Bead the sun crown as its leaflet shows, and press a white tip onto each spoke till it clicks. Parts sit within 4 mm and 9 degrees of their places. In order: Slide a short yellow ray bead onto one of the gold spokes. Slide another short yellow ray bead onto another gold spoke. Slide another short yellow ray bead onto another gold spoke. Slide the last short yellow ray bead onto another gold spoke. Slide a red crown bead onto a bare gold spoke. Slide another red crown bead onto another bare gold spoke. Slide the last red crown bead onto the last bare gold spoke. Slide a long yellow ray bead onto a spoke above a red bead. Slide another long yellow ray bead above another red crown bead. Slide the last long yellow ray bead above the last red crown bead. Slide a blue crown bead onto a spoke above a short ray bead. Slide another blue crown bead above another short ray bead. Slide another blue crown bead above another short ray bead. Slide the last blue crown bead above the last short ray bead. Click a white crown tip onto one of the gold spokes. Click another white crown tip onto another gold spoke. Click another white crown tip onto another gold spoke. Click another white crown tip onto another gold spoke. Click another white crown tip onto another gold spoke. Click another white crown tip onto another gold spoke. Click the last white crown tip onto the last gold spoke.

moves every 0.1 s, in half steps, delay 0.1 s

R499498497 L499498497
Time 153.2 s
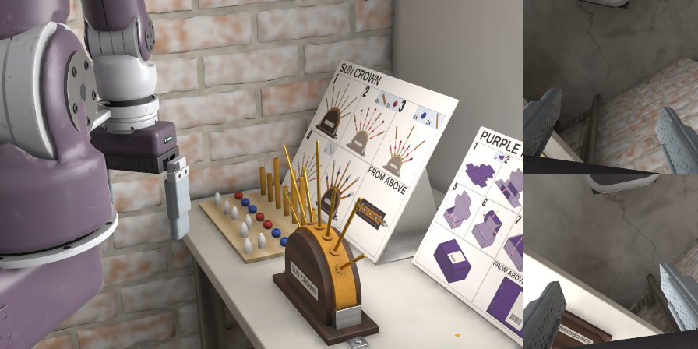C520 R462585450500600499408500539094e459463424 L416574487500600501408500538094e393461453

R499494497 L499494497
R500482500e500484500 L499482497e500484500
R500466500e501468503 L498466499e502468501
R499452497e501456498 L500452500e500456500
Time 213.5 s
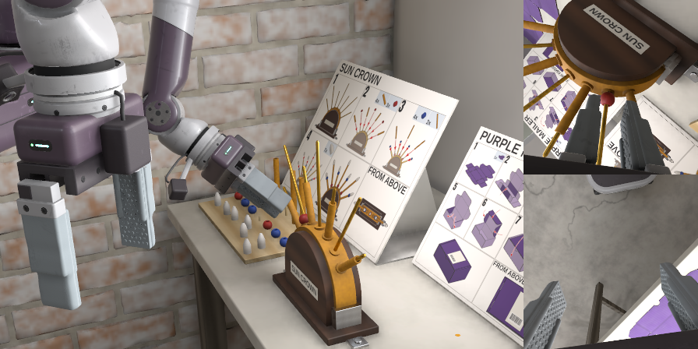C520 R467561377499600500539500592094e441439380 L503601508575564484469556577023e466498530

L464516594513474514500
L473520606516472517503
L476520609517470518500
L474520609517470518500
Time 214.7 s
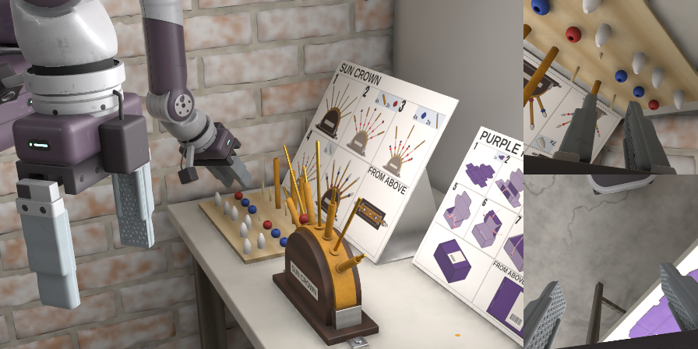C520 R467561377499600500539500592094e441439380 L486614577539578548414511551029e458502537

L479526595514474516500
L489532580512480511500
L496528554508488506500
L503520529
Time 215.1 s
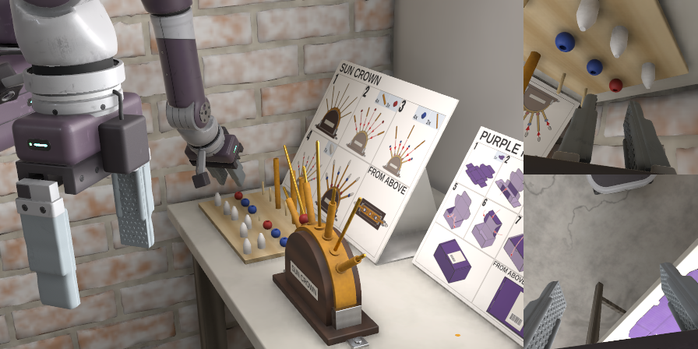C520 R467561377499600500539500592094e441439380 L483621594525577559408501538029e460512538

L503508511
hold
L500496500
hold
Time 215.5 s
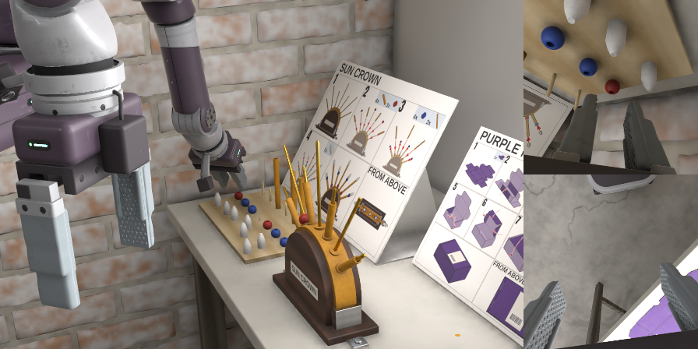C520 R467561377499600500539500592094e441439379 L484622596524577559407500538029e460514538

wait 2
L502510508
L505520516
L506526519
L506524519
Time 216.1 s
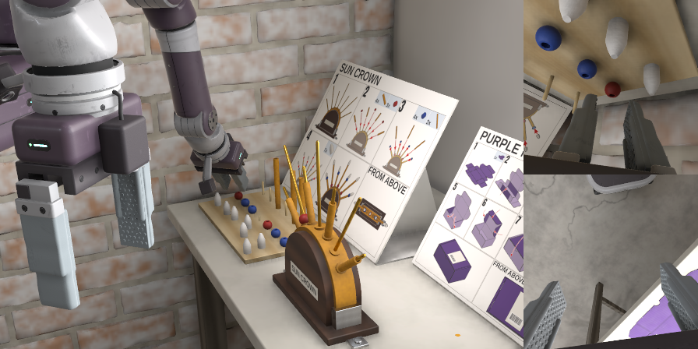C520 R467561377499600500539500592094e441439380 L485625598524577559407500538029e460519538

L504520514
L502512508
L502506505
L501502503
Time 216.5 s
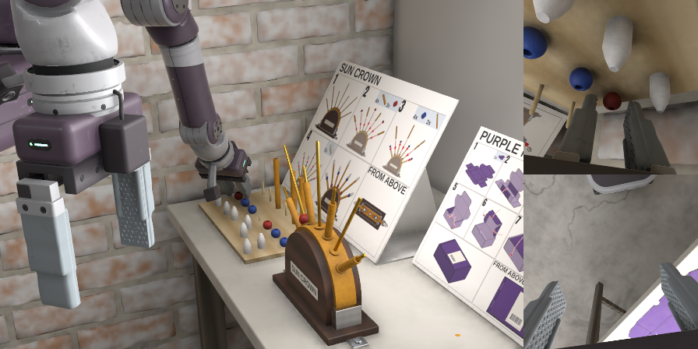C520 R467561377499600500539500592094e441439379 L486630601524577559407500538029e460525537

hold
hold
L498498499503498499484
hold
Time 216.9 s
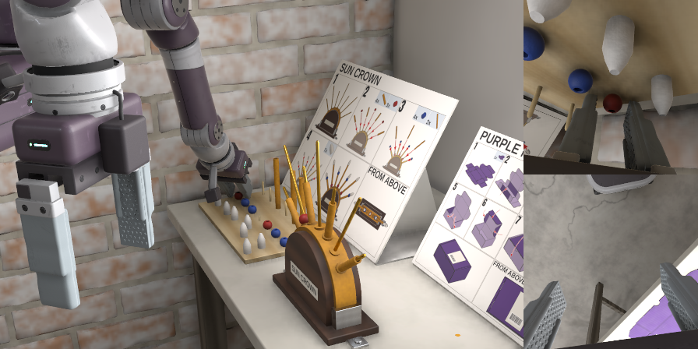C520 R467561377499600500539500592094e441439380 L486630602524576560407500538029e460525537

L498498499500500500500
hold
hold
hold
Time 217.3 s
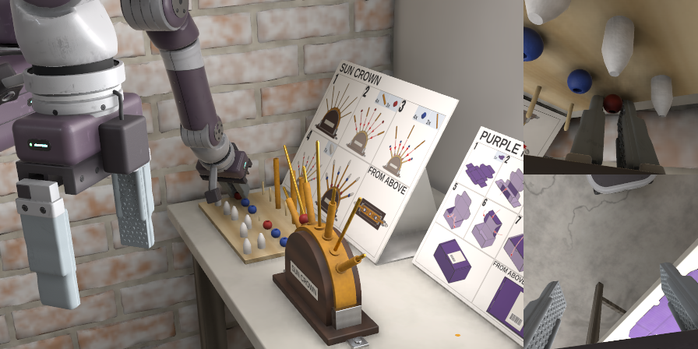C520 R467561377499600500539500592094e441439380 L486630602524576560407500537017e460525537

L499484497
L500470496
L503454490500502500500
L507440479500506500500
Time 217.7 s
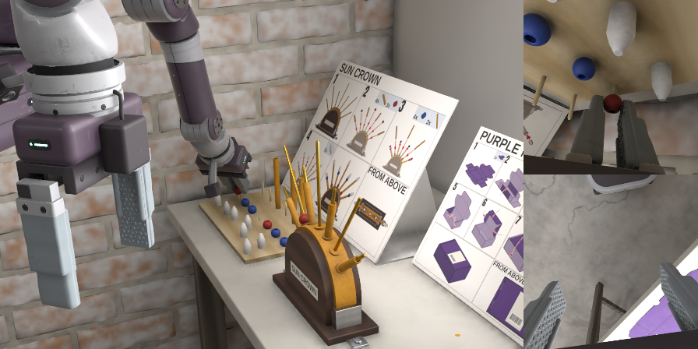C520 R467561377499600500539500592094e441439380 L486625601525576560407500538017e460519538

L514432456498512499500
L524430433498516499500
L527430424500520500500
L529430420500522500500
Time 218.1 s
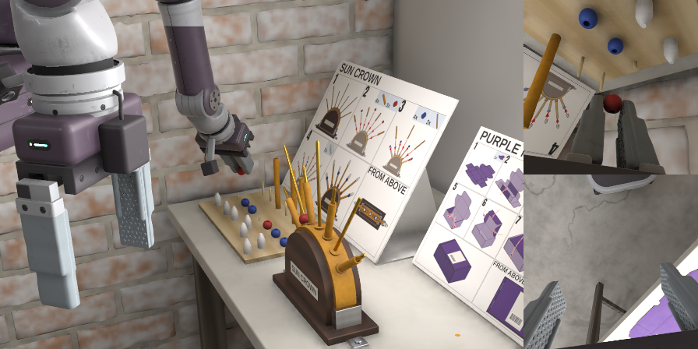C520 R467561377499600500539500592094e441439380 L491610588531576557412500548017e463501535

L528434417498520499500
L529436416498520499500
L530438414498522499500
L531442412500522500500
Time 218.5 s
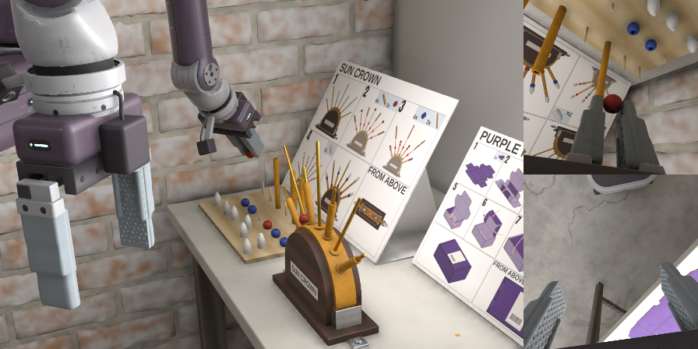C520 R467561377499600500539500592094e441439380 L497596570539576552420500560017e467485528

L532446410500522500500
L531448408498522499500
L530452405498522499500
L531456403498522499500
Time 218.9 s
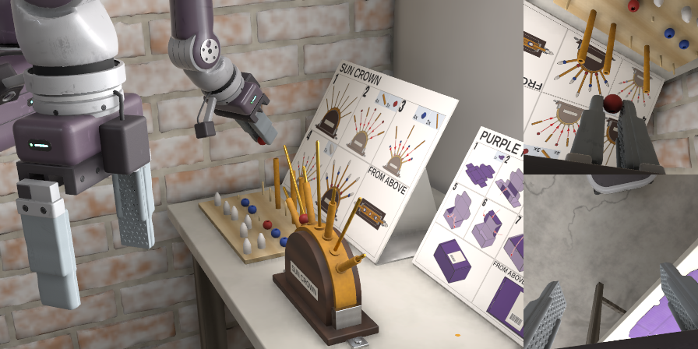C520 R467561377499600500539500592094e441439380 L503585550546576545430500572017e471473518

L534456402498522499500
L534456402500522500500
L532458401500520500500
L529458402499522497500
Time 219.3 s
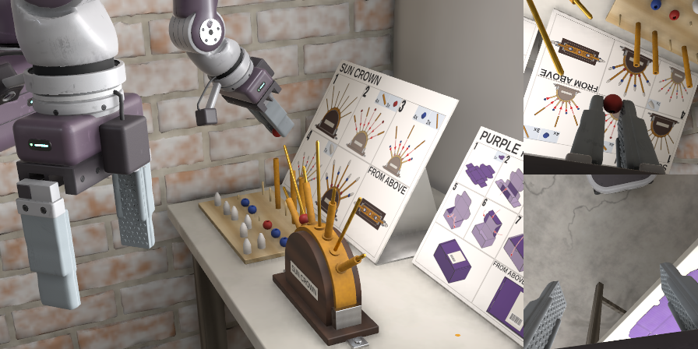C520 R467561377499600500539500592094e441439380 L510576529552576538442500581017e475463504

L531458403499522497500
L532456401498522499500
L532456401498522499500
L529460402500522500500
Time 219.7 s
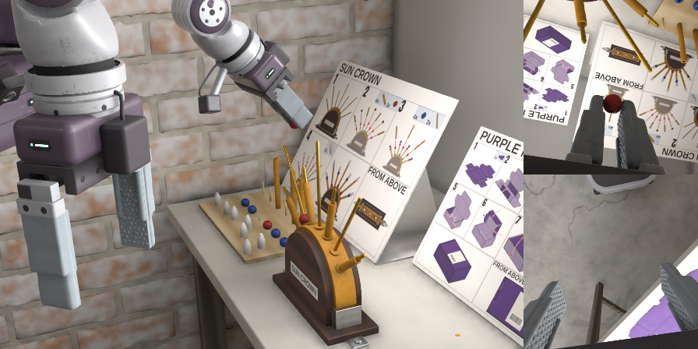C520 R467561377499600500539500592094e441439380 L516567508558576529455500589017e476455488

L529470407500520500500
L525486418498518499500
L516504448498512499500
L506516476498506499500
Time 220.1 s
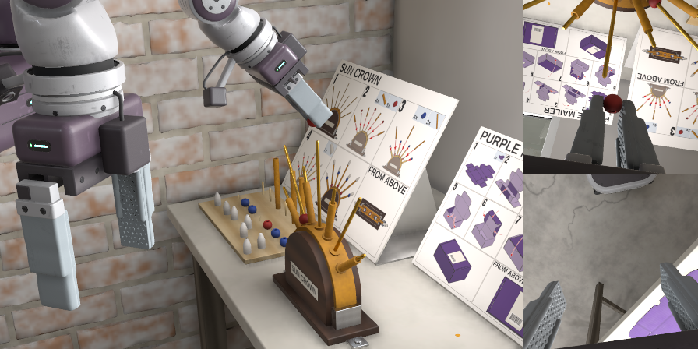C520 R467561377499600500539500592094e441439380 L521564492561576522465500594017e477452477

L502514492
hold
hold
hold
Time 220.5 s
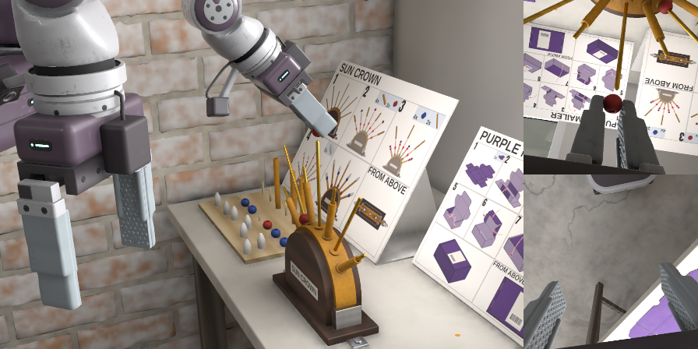C520 R467561377499600500539500592094e441439380 L522566491561576521466501594017e479454477

hold
hold
L496498500
hold
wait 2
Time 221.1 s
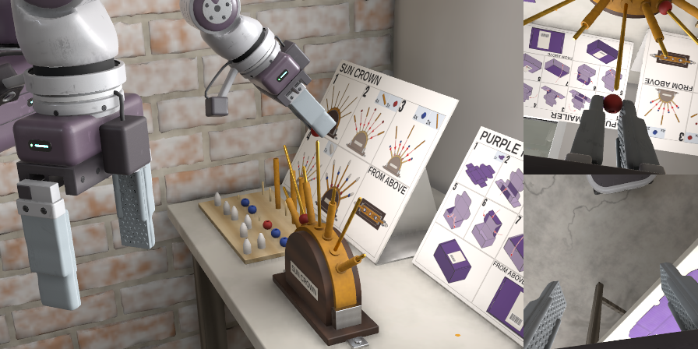C520 R467561377499600500539500592094e441439380 L522566491561576521466501594017e478454477

L499502502
L498506504
L497510501502500501500
L497514501
L498520499
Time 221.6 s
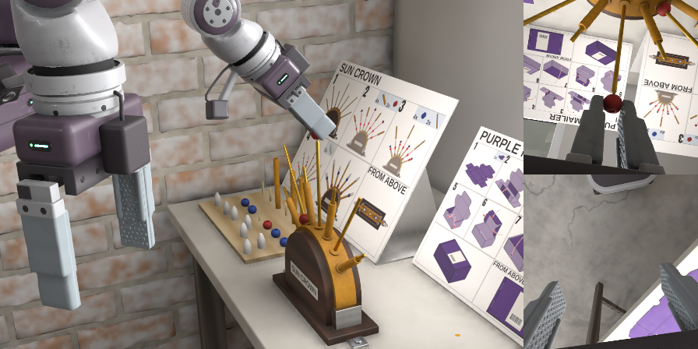C520 R467561377499600500539500592094e441439380 L522568491561576522466500594017e480456477

L498526499
L496538498
L496550500
L496558500
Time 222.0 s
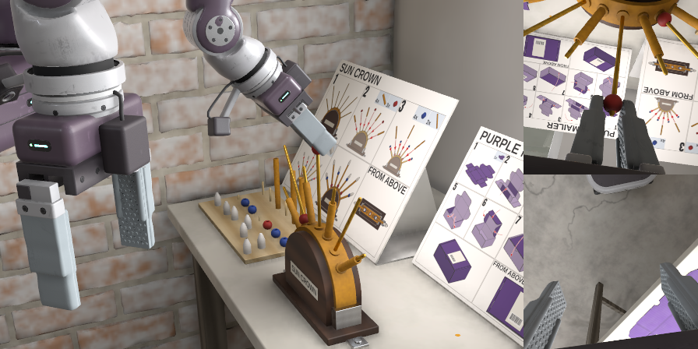C520 R467561377499600500539500592094e441439380 L522575491561576522466500594017e485465478

L496562498
L496564498
L496564500
L496556500
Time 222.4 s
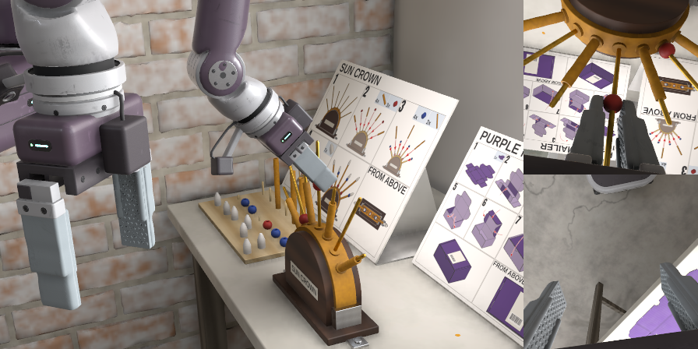C520 R467561377499600500539500592094e441439380 L522590491561576522466500594017e492479479

L496544498
L496528498
L496514498498502499510
L496506498500502500506
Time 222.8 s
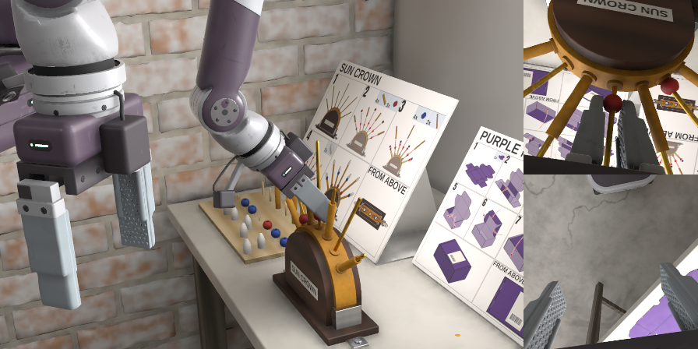C520 R467561377499600500539500592094e441439380 L522599491561576522467500594017e493487479

L496500498500500500500
hold
L497498501
hold
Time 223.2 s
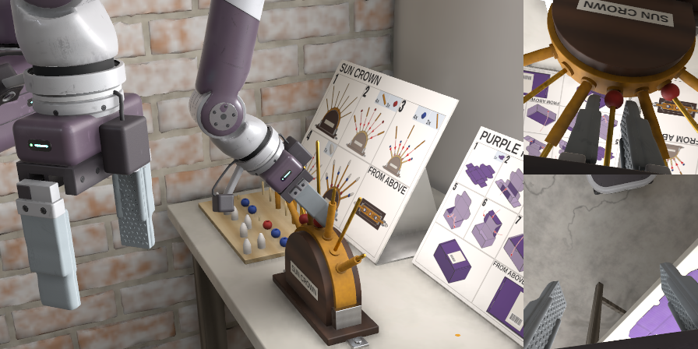C520 R467561377499600500539500592094e441439380 L522599491561576521467500594023e493487479

hold
hold
L487494495
L473488490
L455480483
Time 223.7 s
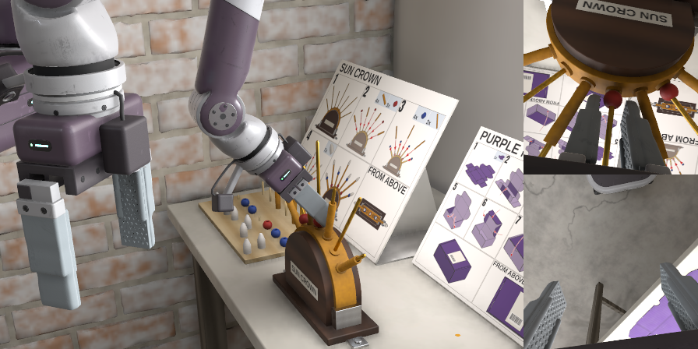C520 R467561377499600500539500592094e441439380 L520599490561576521467500594023e493486479

L437478482500498500500
L434490513500488500500
L439510551500474500503
L447526578500468500500
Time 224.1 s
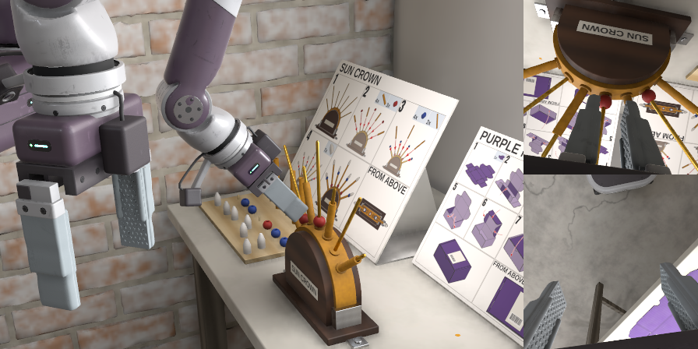C520 R467561377499600500539500592094e441439380 L508596491559576525461500592023e490487481

L456532588500464500500
L459532591500464500500
L461532590502464501500
L467530593502462501500
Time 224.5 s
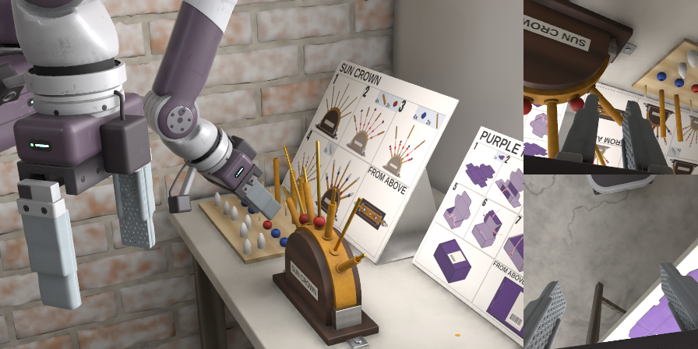C520 R467561377499600500539500592094e441439380 L499603511551577539439501579026e486495498

L472530591502462501503
L480530593502462501500
L489530594502462501500
L500530595500464500500
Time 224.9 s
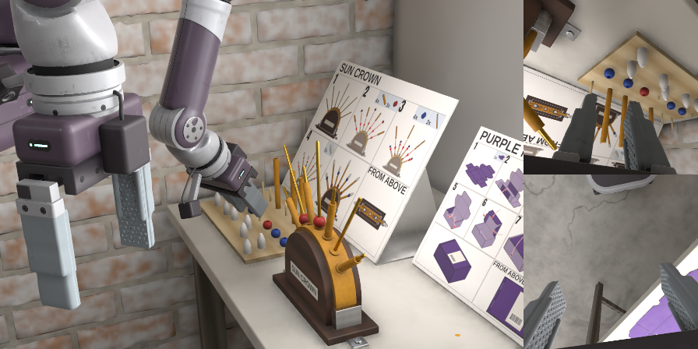C520 R467561377499600500539500592094e441439380 L495611531538576552419500559029e482500509

L509530595500464500500
L511534585501470503500
L513536570501478503500
L510530549500488500500
